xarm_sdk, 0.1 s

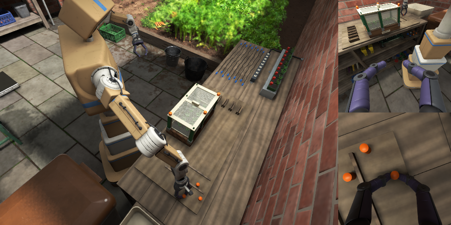R 219 -709 30, 4 -34 -94, -99 -13 1, 13, tips 0 -15 145, 0 15 146. L 370 339 239, 1 -86 -51, -100 -1 0, 38, tips 0 28 146, 0 -27 146. Base. Camera 11 -858 1073, 29 54 -79, 90 -42 4
right.set_servo_cartesian([218.5, -709.2, 30.2, 179.6, -20.0, -82.6])
right.set_gripper_position(90)
right.move_thumb(0.0, -15.1, 145.3)
right.move_index(0.0, 14.9, 145.6)
left.set_servo_cartesian([369.7, 339.0, 239.4, -179.9, -59.1, -89.6])
left.set_gripper_position(258)
left.move_thumb(0.0, 27.7, 146.2)
left.move_index(0.0, -27.2, 146.2)
base.move(0.0, 0.0, 0.0)

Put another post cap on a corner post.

right.set_servo_cartesian([218.3, -708.9, 33.4, 179.6, -20.0, -82.6])
right.set_gripper_position(0)
right.move_thumb(0.0, -3.5, 140.8)
right.move_index(0.0, -1.3, 138.7)
left.set_servo_cartesian([369.6, 339.1, 239.4, -180.0, -59.1, -89.5])
left.set_gripper_position(260)
left.move_index(0.0, -27.6, 147.0)
base.move(-0.2, -0.1, 0.0)
